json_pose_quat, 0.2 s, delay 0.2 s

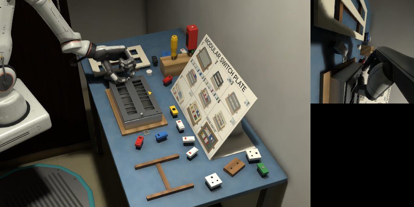R 567 -90 72, 17 -78 -60, 97 23 -2, 10, tips 25 44 154, 25 89 157, 9 62 105, -14 57 94, -30 55 85. Base. Camera -160 -1231 1155, 45 59 -67, 79 -61 -1
{"arm": {"position": [0.567, -0.090, 0.072], "rotation": [0.345, 0.550, 0.706, -0.284], "gripper": 0.010, "thumb": [0.025, 0.044, 0.154], "index": [0.025, 0.089, 0.157], "middle": [0.009, 0.062, 0.105], "ring": [-0.014, 0.057, 0.094], "little": [-0.030, 0.055, 0.085]}, "base": [0.000, 0.000, 0.000]}

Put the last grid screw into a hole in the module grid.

{"arm": {"position": [0.568, -0.095, 0.070], "rotation": [0.258, 0.571, 0.749, -0.216], "middle": [0.009, 0.061, 0.105], "ring": [-0.014, 0.057, 0.093]}}
